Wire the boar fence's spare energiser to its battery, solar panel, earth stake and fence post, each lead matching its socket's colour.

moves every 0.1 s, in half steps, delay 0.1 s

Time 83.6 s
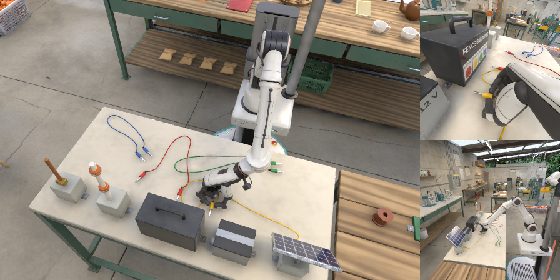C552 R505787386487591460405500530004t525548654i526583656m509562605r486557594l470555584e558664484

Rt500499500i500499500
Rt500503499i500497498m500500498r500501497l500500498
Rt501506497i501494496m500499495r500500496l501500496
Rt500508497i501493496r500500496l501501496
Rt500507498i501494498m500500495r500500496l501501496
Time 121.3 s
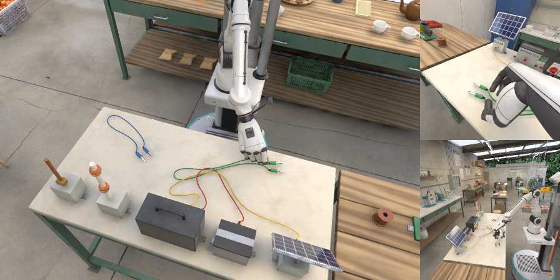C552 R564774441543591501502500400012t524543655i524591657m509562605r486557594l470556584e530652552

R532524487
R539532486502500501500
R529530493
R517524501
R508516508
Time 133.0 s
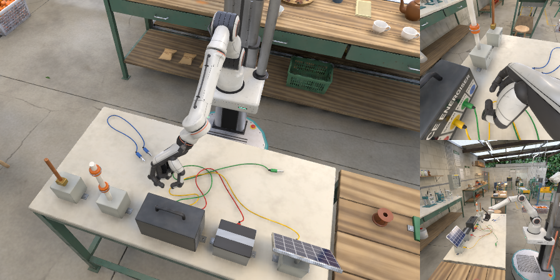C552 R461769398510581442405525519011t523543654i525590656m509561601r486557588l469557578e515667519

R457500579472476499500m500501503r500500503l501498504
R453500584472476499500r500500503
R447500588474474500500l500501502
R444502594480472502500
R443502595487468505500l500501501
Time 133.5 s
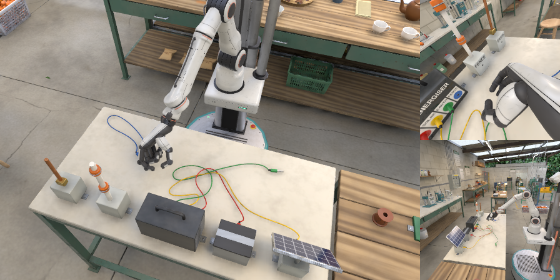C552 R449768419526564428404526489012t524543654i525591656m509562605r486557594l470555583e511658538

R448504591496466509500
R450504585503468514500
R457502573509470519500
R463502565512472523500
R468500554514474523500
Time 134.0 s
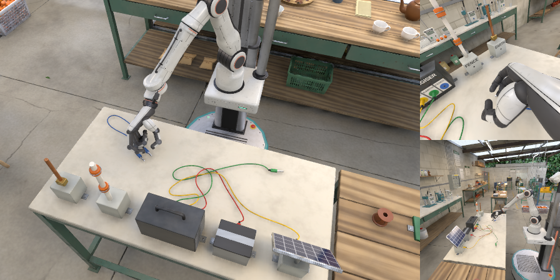C552 R437769442538569438409515461012t524543654i525591656m509562605r486557594l470555584e503657547

R470500550516476524500
R473500547518476525500
R475502542518476523500
R478506541518478523500
R481510533515482520500
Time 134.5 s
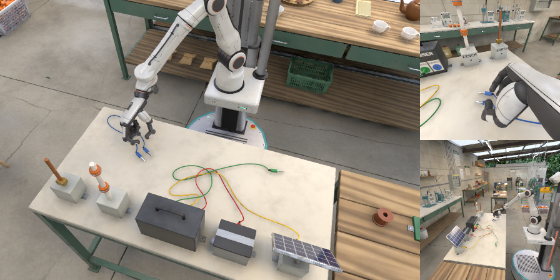C552 R429771456533585458419503442012t524543654i525591656m509562605r486557594l470555584e502657551

R487514525511486516500
R493516517509490510500
hold
hold
hold
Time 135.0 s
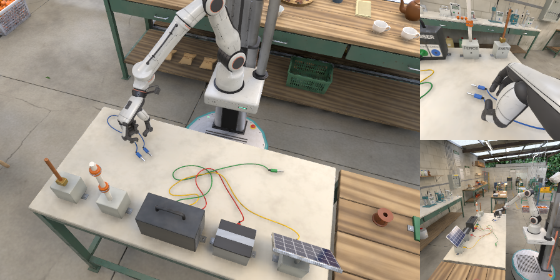C552 R426775461528591468424500435012t524543654i525591656m509562605r486557594l470555584e501657551

hold
hold
R503498499
R504498500
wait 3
R506514481500494500500
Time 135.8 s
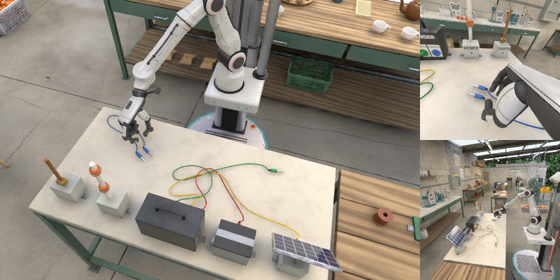C552 R426775461528591468424500435012t524543654i525591656m509562605r486557594l470555584e501657551

R514528462500490500500
R516534463501492498500
R514528478
R512522492
R513516501
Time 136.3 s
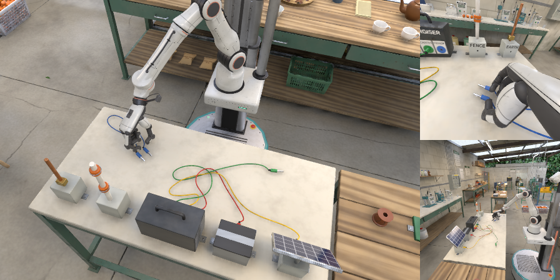C552 R429781454531590470428501431012t524543654i525591656m509562605r486557594l470555584e496660546

R515508511
R519504517
R519504517
R516506513
R509512510
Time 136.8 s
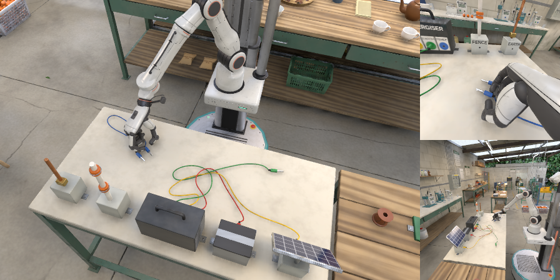C552 R433784457530590470428501431012t524543654i525591656m509562605r486557594l470555584e498659547

R504516506
R503514503
hold
Rt500499501
Ri499500501
Rt500502501i499498501
Rt500504501i500496501
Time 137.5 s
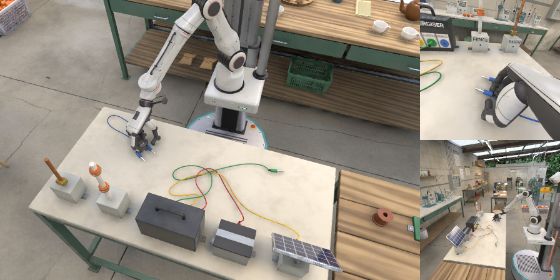C552 R434787458530590470428501431011t524543654i525590656m509562605r486557594l470555584e497659547

Ri500496500
Rt500503500i501495500
Rt499502500i500495500
Rt499502500
Rt499502500i500496500
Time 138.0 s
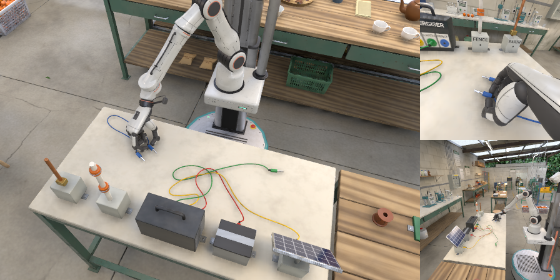C552 R434787458530590470428501431004t525548654i525584656m509562605r486557594l470555584e497659547

Rt499503501i500496501
Rt499503501i500496501
Rt500501499i500499499r500500499
Rt500504497i501496497m500500497r500500496l501501498
Rt500507496i501493495m500500495l501501496
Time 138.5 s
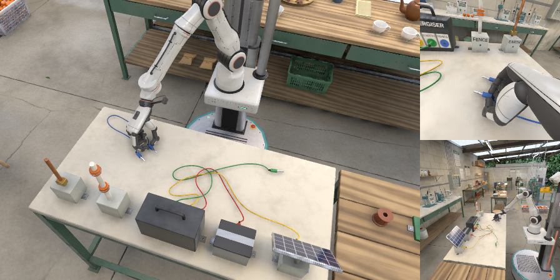C552 R434787458530590470428501431001t525550654i526582656m509562605r486557594l470555584e497659547

Rr500500496
Rt500508498i501493497m500500495r500500496l501501496
Rm500500496r500500496
Rm500500496r500501496l500501497
Ri501492497m500500496r499501496l500501497
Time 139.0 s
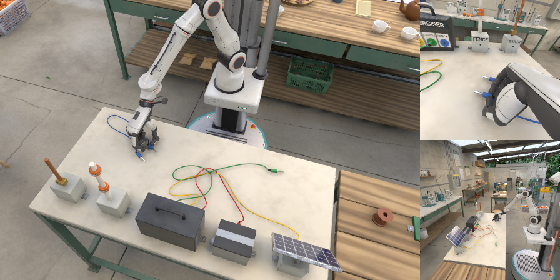C552 R434787458530590470428501431000t525551653i526581656m509562597r486557587l470557578e497659547

R503498499t501509497i502490496m500500496r499501496l500501497
R503480499498500499500t501513495i502487494m500500496r499501496l500501497
R504462495497504497500t502513494m500501496l500501497
R507450483493512491500r500502498
R515452471487518484500t501511495i502489495m500502498r500502498
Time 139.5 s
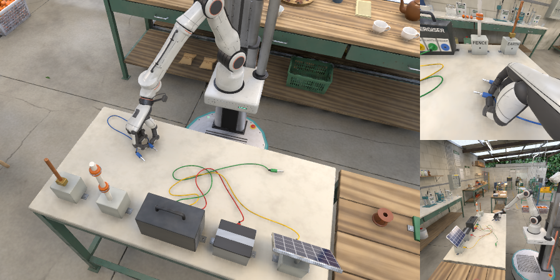C552 R435782457531589467426501433000t525551654i526580656m509563590r486559581l469559573e499658548

R518462464485522478500t501513495i502488494
R520474465484524478500t502514494i503486493r500502499
R520478463485524478500
R522480459486524477500
R523482458486524477500
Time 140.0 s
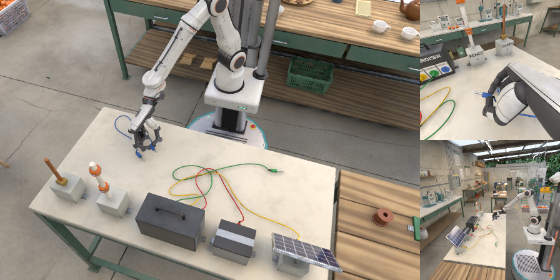C552 R440772446539577449414509449000t525551654i527580656m509564589r486561580l469559572e503657549

R524484454488526477500
R528486451491528481500
R530488445493528482500
R534490443495530481500
R536492437498532484500
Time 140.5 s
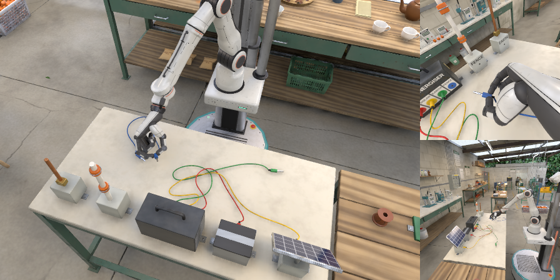C552 R447768431537564433407524471000t525551654i527580656m509564589r486561580l469559572e507656546

R538498432502532490500
R539502430507534494500
R541506431510534498500
R540506432510534502500
R535512434510532507500
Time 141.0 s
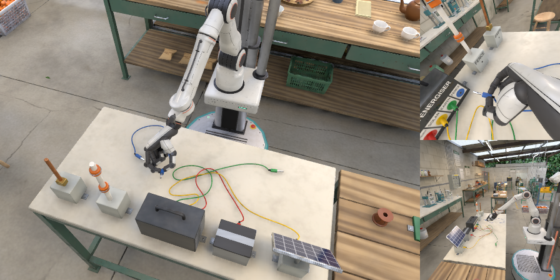C552 R456770412520565427405532502000t525551654i527580656m509564589r486561580l469559572e512658537

R530514437510530507500
R518516449507522505500
R508514462503512503500
R499508482499504502500t503515493
Rt503511495i501490495m500500499r499500499
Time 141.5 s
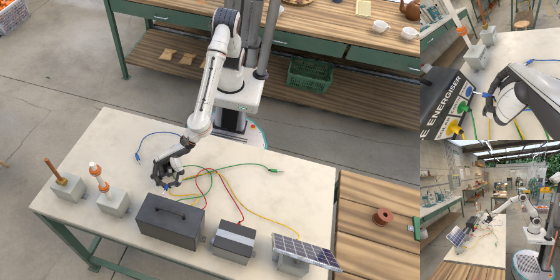C552 R461774398502570429406526523000t525551654i527580656m509564589r486561580l469559572e516665522

Rt502506497i500494497
hold
hold
Ri501494497
R497498503
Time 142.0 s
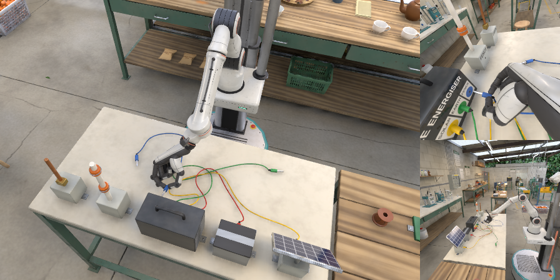C552 R461774398502570429406527523000t526550654i526580657m509564588r485561579l469559572e516665521

hold
hold
hold
R496500498512500498500
R494502493522500494500
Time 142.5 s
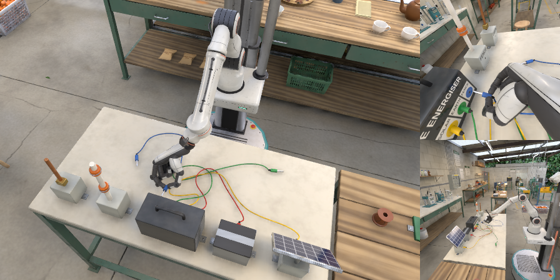C552 R460775398502571429406526523000t526550654i526580657m509564588r485561579l469559572e516665522

R495504487526498491500t501508497m500500501
R497504488527498492500t501509496i501492496
R497504488527498492500t502511495i502491495
R497504488526498491500t502512494i502489494
R497502488t502514494i502488494
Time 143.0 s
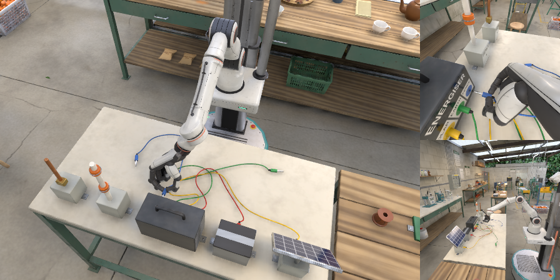C552 R459777396508585448408527529000t525551654i526580656m509564589r485561579l469559572e513671514

R497500488505498498500t502515493i502487493
R496498489500498500500
R496498489t502510495i502490495m500500499
R496498489t501506498i501494498
R496496489i501494497
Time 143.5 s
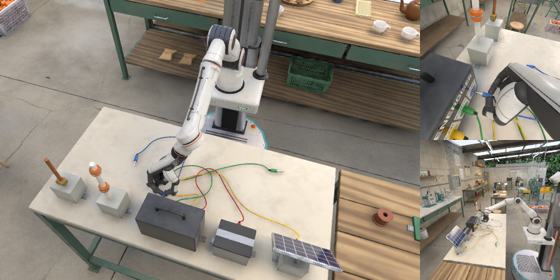C552 R458777392510587453408527529000t526551654i526580656m509564589r485561579l469559572e512675510

hold
Rm500500501
hold
hold
R500498500t501508496i501493496
R498498499t502511495i502490495
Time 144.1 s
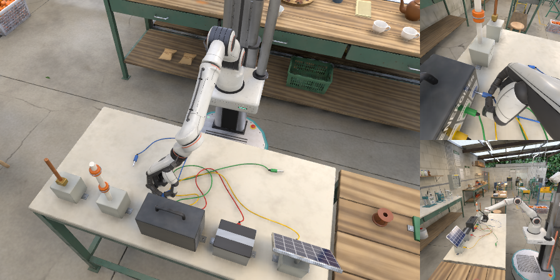C552 R458777391510587452408527529000t525551655i526580657m509564589r485561579l469559572e511676509

R496496498
R496496498t502512495i502489495
R498496495
R499498493500502500500
R497498492500506500500
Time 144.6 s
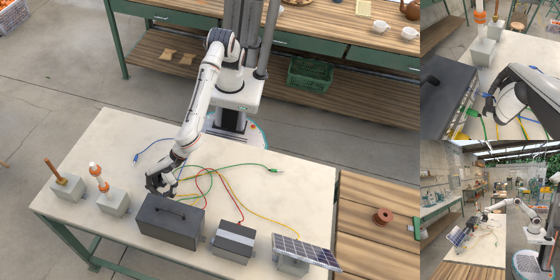C552 R457777390510587453408527530000t525551655i526580657m509564589r485561579l469559572e511677508

R497498488500510500500t503514493i503487493
R496498483499512502500t503517492i503485491
R493498482499514502500t504519491i503482490
R493498482500510500500t505521489i504481489
R490498478498504499500t506524487i502479487
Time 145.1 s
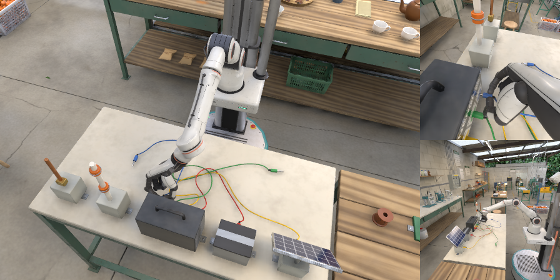C552 R456777387505588452412526539000t522551654i531579657m509564589r485561579l469559572e511681504

R490500478t508525487i501477485
R488502482i505477486
R489502484t506524487i505477485
R492500492500502500500
hold
